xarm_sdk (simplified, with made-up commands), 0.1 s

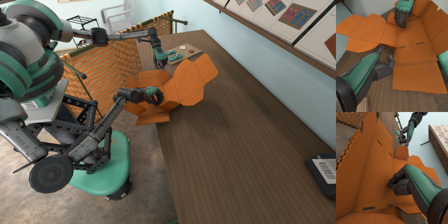R 503 -59 818, 41 -2 -91, 39 91 16, 0, tips 12 48 121, 21 45 123, 3 50 125, -12 51 122, -28 53 109. L 560 225 825, -15 -12 -98, -36 93 -6, 0, tips 39 -84 86, 29 -147 92, 5 -40 64, -10 -37 59, -21 -38 54. Base. Camera 476 -617 1369, 10 66 -75, 98 -20 -4
right.set_servo_cartesian([503.2, -58.7, 817.9, 170.2, 22.4, 152.9])
right.set_gripper_position(0)
right.move_thumb(11.9, 48.4, 121.2)
right.move_index(20.6, 44.7, 123.1)
right.move_middle(2.6, 49.6, 124.5)
right.move_ring(-12.4, 51.0, 121.8)
right.move_little(-27.7, 53.0, 109.0)
left.set_servo_cartesian([560.2, 224.8, 825.3, -176.7, -10.7, -159.7])
left.set_gripper_position(0)
left.move_thumb(39.2, -83.7, 85.5)
left.move_index(29.3, -146.8, 91.8)
left.move_middle(5.2, -40.2, 64.1)
left.move_ring(-10.0, -37.4, 58.9)
left.move_little(-21.3, -38.0, 54.4)
base.move(0.0, 0.0, 0.0)

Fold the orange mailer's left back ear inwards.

right.set_servo_cartesian([502.9, -60.8, 804.0, 171.0, 21.9, 153.2])
right.move_thumb(20.6, 78.5, 101.6)
right.move_index(19.2, 28.6, 113.5)
right.move_middle(4.9, 39.5, 118.9)
right.move_ring(-12.5, 51.3, 121.7)
right.move_little(-27.0, 53.3, 109.5)
left.set_servo_cartesian([555.9, 207.7, 824.4, -173.3, -16.1, -163.5])
left.move_thumb(39.7, -83.7, 85.9)
left.move_index(16.3, -137.8, 101.8)
left.move_middle(5.2, -40.3, 64.1)
left.move_ring(-10.2, -37.4, 59.0)
left.move_little(-20.6, -37.6, 54.9)
base.move(0.0, 0.1, 0.0)
